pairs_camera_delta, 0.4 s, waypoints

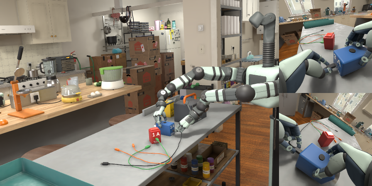R 141 193 1600, 27 96 -4, -65 15 -75, 37, tips 12 0 105, 13 62 105, 5 38 54, -9 35 47. L 218 215 1554, -46 69 56, 57 -27 78, 2, tips 12 -29 104, 13 -50 105, 6 -38 53, -8 -36 47. Base. Camera 573, -7 -98 -20

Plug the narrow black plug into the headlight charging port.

R: position x=+8 y=+23 z=+8 rotation rx=+1.0 ry=+1.4 rz=-3.7 grip=-15 thumb thumb_x=+3 thumb_y=+45 thumb_z=-9 index index_x=+6 index_y=-36 index_z=-17 middle middle_x=+0 middle_y=+0 middle_z=-1 ring ring_x=+0 ring_y=+0 ring_z=+0 | L: position x=-5 y=+2 z=+6 rotation rx=+0.4 ry=-0.1 rz=-0.2 grip=-2 thumb thumb_x=+5 thumb_y=-16 thumb_z=-6 index index_x=+3 index_y=+16 index_z=-7 middle middle_x=+0 middle_y=+0 middle_z=+0 ring ring_x=+0 ring_y=+0 ring_z=+0 | base forward=+0 left=+0 turn_left=+0.0
